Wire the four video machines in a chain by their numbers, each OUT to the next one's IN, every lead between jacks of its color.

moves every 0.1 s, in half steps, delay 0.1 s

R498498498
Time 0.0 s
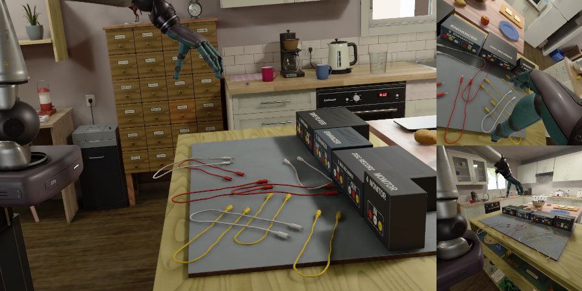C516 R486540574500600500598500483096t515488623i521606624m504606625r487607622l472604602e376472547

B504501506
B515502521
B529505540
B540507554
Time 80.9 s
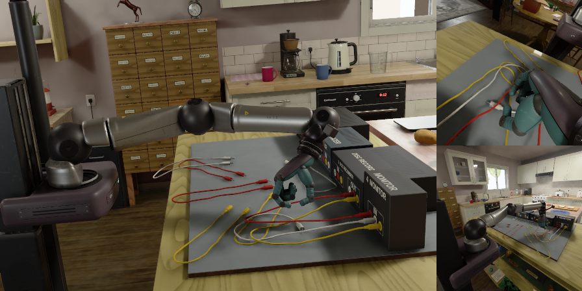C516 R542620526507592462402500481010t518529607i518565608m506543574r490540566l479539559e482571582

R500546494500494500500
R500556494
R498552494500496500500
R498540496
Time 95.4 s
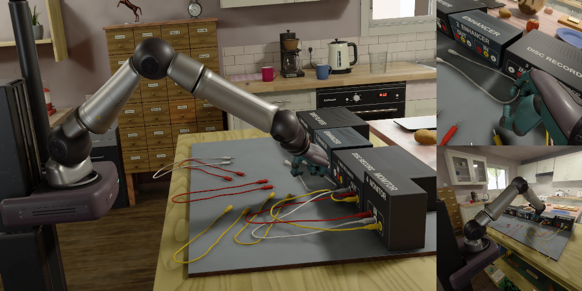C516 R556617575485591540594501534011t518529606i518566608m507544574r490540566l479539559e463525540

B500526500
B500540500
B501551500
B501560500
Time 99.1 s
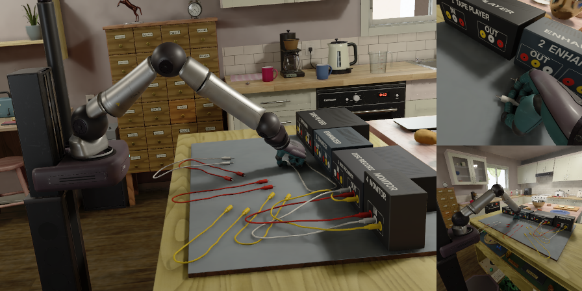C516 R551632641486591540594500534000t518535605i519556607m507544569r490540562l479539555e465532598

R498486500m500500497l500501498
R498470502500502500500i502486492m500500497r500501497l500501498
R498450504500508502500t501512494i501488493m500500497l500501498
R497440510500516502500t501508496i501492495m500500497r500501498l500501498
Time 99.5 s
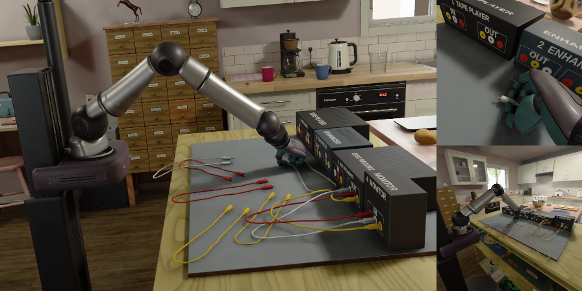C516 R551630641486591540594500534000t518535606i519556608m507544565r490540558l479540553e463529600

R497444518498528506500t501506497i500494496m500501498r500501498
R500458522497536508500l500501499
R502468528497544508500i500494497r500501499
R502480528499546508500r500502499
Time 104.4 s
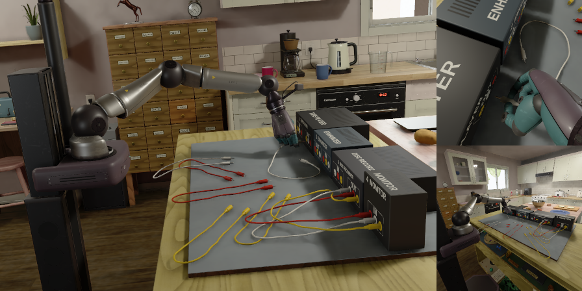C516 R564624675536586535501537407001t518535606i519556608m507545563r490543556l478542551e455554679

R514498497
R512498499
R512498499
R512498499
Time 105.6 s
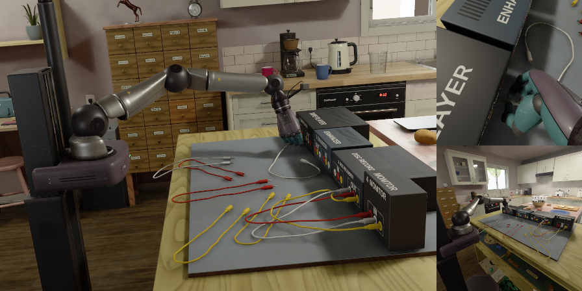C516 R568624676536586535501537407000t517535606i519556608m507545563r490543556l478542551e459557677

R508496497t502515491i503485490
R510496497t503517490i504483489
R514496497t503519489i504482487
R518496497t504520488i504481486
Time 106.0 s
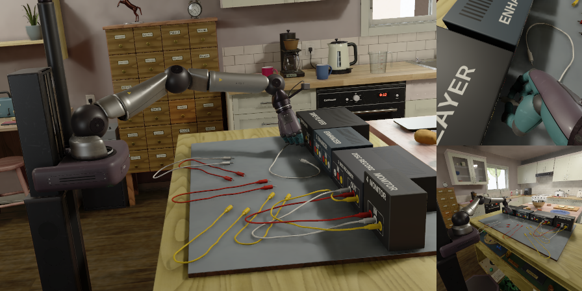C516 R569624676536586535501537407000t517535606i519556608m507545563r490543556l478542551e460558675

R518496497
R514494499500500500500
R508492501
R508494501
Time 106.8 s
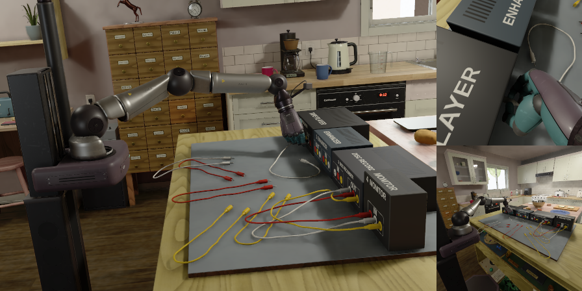C516 R571624676536586535500537407000t516536606i519556608m507545563r490543556l478542551e462559674

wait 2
Rt503515492i503485490
Rt501505497i501494497
Rt500499500i500501500
Rt500497500i500503500
R498498498t500495500i500505500
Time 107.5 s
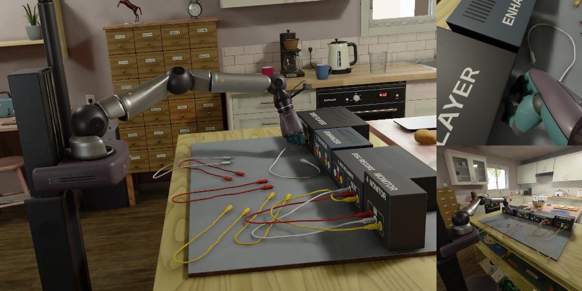C516 R570624676536586535501537407001t517535606i519557608m507545563r490543556l478542551e461558674

Rt500496500
Rt500499500i499504500m500499502r500499501l500499501
Ri499502500m500499505r500499502
R496496498t501501501m500498507r500498506l501498505
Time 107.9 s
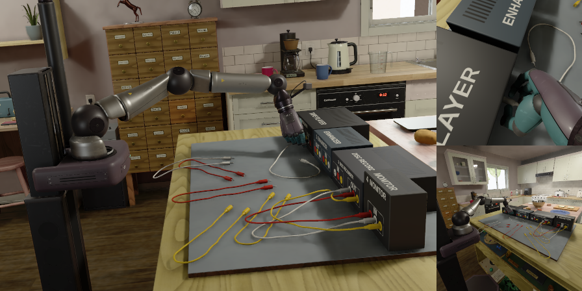C516 R570624676536586535501537407007t516531606i518562608m507544564r490542556l478541551e461558674

R494488498m500499507r500499504l501499504
R486478497t501497501i500503500m500500506r500497504
R467466495t500497500r500498503l501499503
R453460488498500498500r500499503
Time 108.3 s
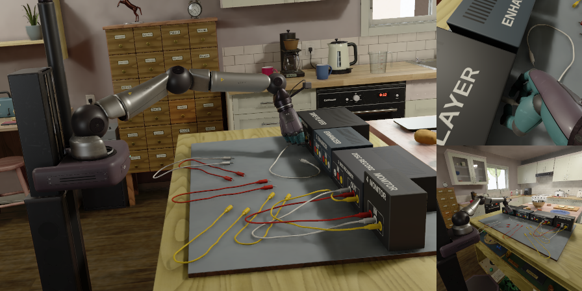C516 R569622676536586535501537407009t517530607i518564608m507543573r491540562l479540555e459556676

R452464456490496497500l500499503
R467474416480492496500r500500502e466470525
R489486383472488496500r500500502e487488509
R506494367467486495500r500501501l500501501e502502500
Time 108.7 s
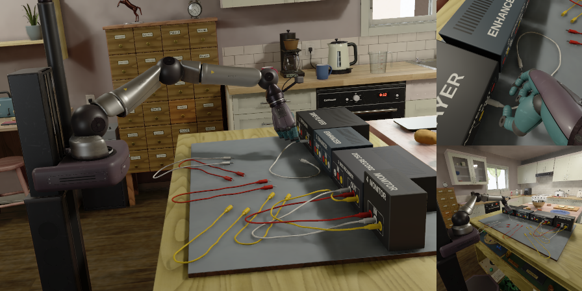C516 R563617667537588530504531405011t517529606i518566608m507544574r491539565l479538559e452549680

R513496365465484493500m499500501r499501501e510508495
R515498366467484491500e513512493
R514498378471486492500
R512500397475488492500
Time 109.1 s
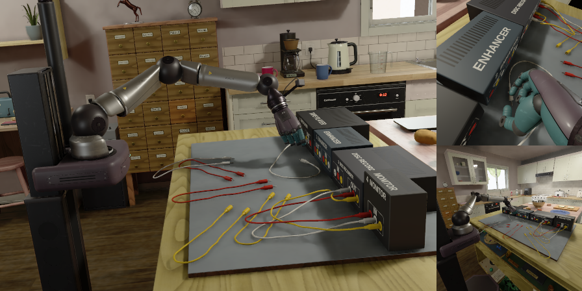C516 R566616645539591517514512402011t517529606i518566608m506543574r490540566l478539559e454550679

R510500421479490494500
R506500443486494495500
R503498466492496497500
hold
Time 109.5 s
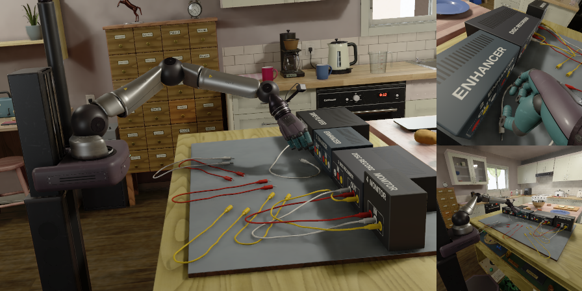C516 R568617632541591509519501402011t517529606i518566608m506543574r490540566l478539560e456551677

hold
hold
hold
R504510500
R510522501
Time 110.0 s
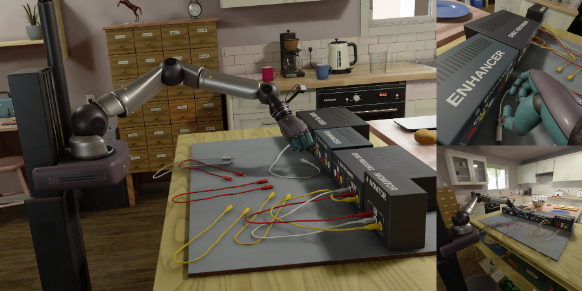C516 R569617631541591508520500402011t517529606i518566608m506543574r490540566l478539560e456551677

R518544501
R522558502
R522564502
R518560503
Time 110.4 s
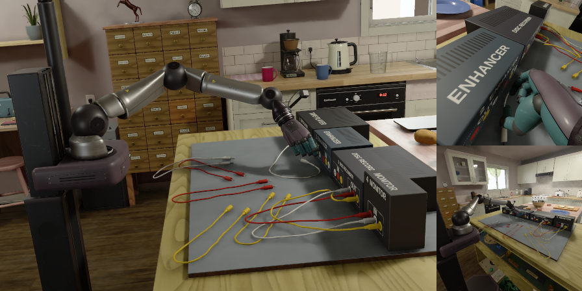C516 R572624631541591508520500402011t517529606i518566608m506543574r490540566l478539560e460558676

R512546501
R504532500
R492516495
R477506492
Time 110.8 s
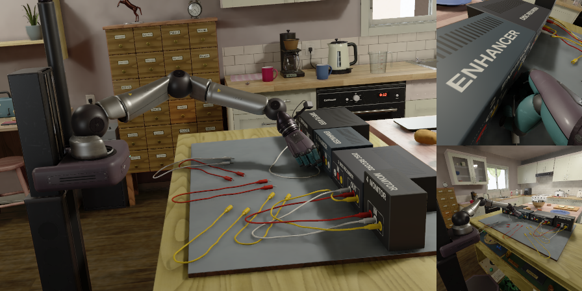C516 R574632632541591508520500402011t517529606i518565608m506543574r490540566l478539560e461562675

R461502489
R447502484i499500500
R432502481
R424502478
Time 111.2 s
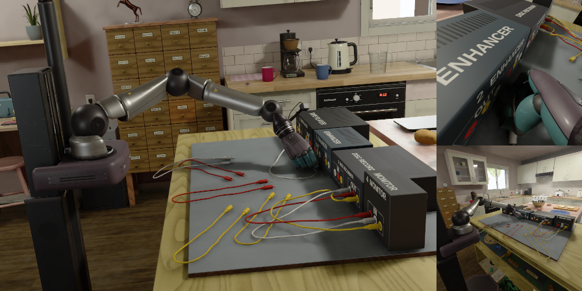C516 R569632630542590508520500402011t518528606i518565608m506543574r490540566l478539560e458558679

R418500478i499501500
R420492478
R432472481
R449452486
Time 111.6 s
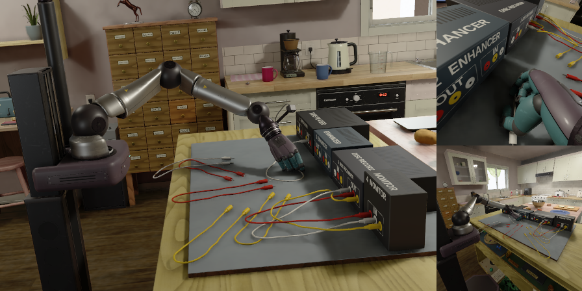C516 R556632627542591508520500402011t517529606i517566608m506543574r490540566l478539560e451551682

R465440493
R473446494
R480458496
R484470495
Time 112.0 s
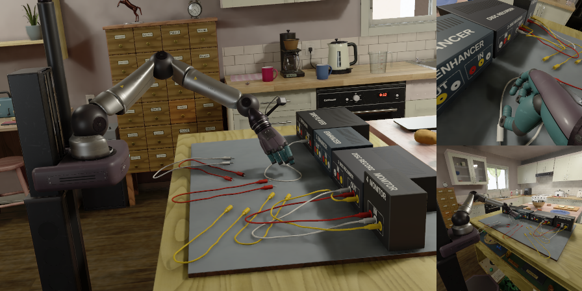C516 R550623625542591508520500402011t517529606i517566608m506543574r490540566l478539560e446543683

R490480495
hold
hold
hold
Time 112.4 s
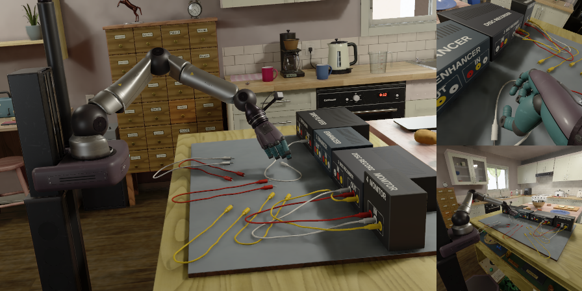C516 R549620625541591508520500402011t517529606i517566608m506543574r490540566l478539560e445541683

R498498500502496502500
R498498500502492504500
R500496500504484506500
R500494498505478508500
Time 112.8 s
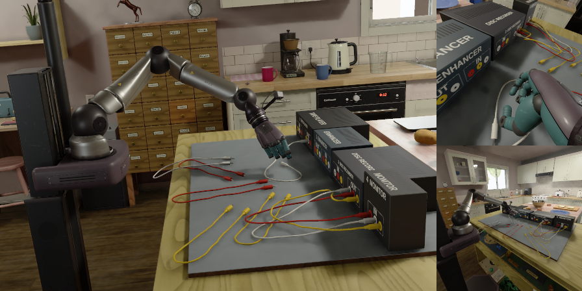C516 R549620625539591511524501403011t517529606i517566608m506543574r490540566l478539560e445539681

R500494498505470512500
R500494500505462516500e513442437
R500492500503458518500
R502490502503454518500
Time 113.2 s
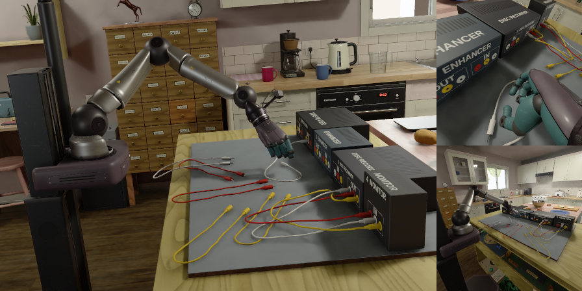C516 R549619626529594520542506409011t517529606i517566608m506543574r490540566l478539560e447529671

R502490504503454518500
R502490504503452516500
R502492504501452514500
R502492502499450512500
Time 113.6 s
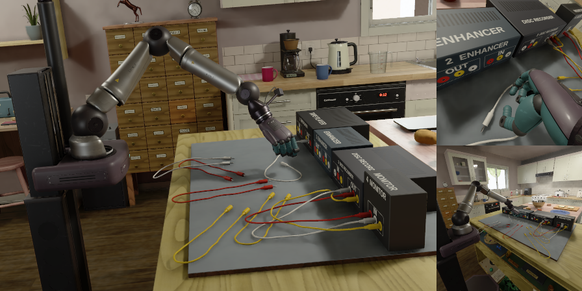C516 R549618627513596527564512424011t517529606i517566608m506543574r490540566l478539560e450521657

R502492502499450510500
R502492502499450508500
R502494504500450506500
R502496504500450504500
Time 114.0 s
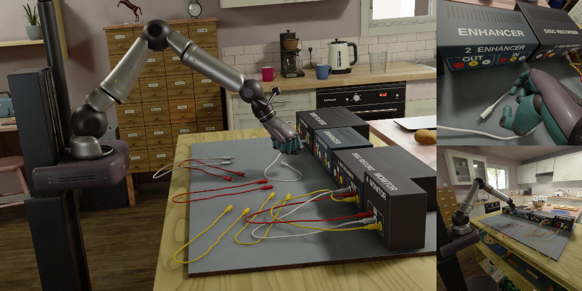C516 R549617628500596527582516445011t517529606i517566608m506543574r490540566l478539560e452516644

R502494504500450500500
R502494504500450498500
R502496504502450498500
R502496504504450496500
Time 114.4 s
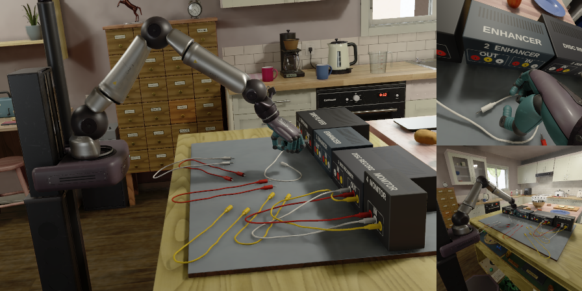C516 R549617629492596526594516471011t517529606i517566608m506543574r490540566l478539560e453514631

R502496504506452494500
R502498504508452493500
R500498506509452493500
R502500506511452491500
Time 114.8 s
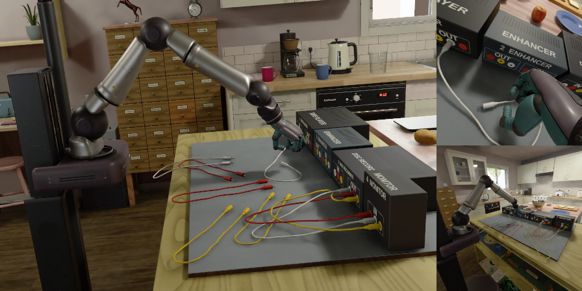C516 R550617630487596526599514499011t517529606i517566608m506543574r490540566l478539560e455515618

R502498504515452491500
R502500504517454491500
R502498504519454490500
R500500504519456492500
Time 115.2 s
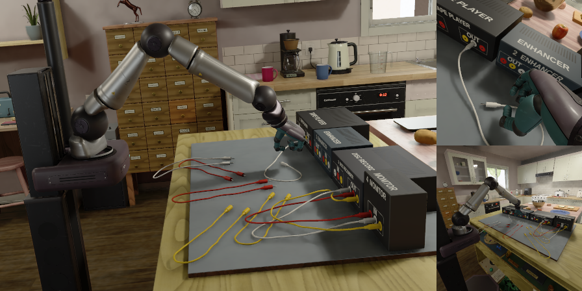C516 R550617631484594531596508527011t517529606i517566608m506543574r490540566l478539560e458520605

R500500504517460493500
R500500504516466495500
R500500504514474497500
R500500502510480499500
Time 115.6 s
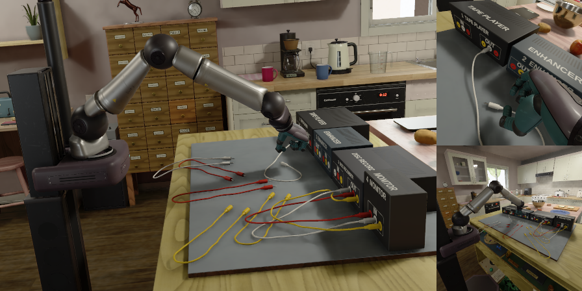C516 R551617632480591535588501547011t517529606i517566608m506543574r490540566l478539560e461527596

hold
hold
hold
hold
hold
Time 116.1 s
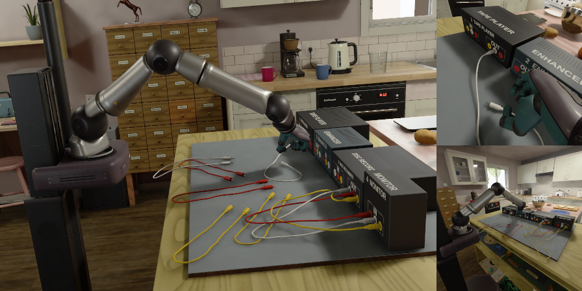C516 R551617632478590537586500551011t517529606i517566608m506543574r490540566l478539560e462530595

hold
R498500502
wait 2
R494512504
R493526511
R487548517
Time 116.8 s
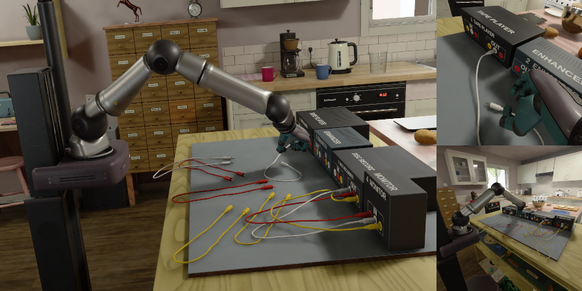C516 R551618633478590537586500551011t517529606i517566608m506543574r490540566l478539560e462530595

R486562523t500505500i500495500
R484566523
R488560521500502498500i500495500
R489544515i500495500
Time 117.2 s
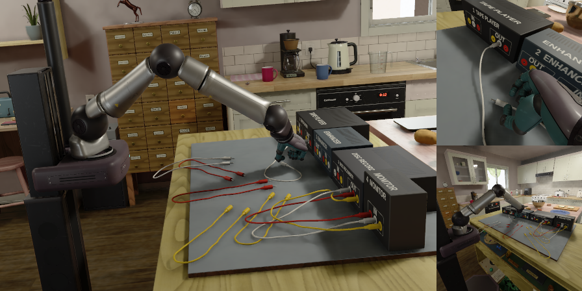C516 R549628636478590537586500551005t517533606i518562608m506543574r490540566l478539560e465534594

R492526507i501495500
R496512502t500501500i501495500
Rt500502500i501495500
Rt500499500i500499499
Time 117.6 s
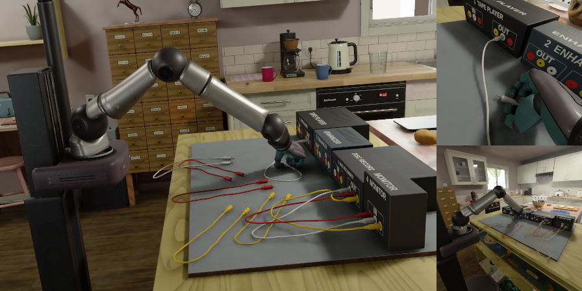C516 R548632638479591537586499551002t518534606i519558608m506543574r490540566l478539560e465535594

Rt501505497i501494496m500500498r500500499l501500499
Rt501511494i502490493m501500497r500500497l501500497
Rt501515493i502487492m501500497
Ri502488493m500500497r500500497l501500497
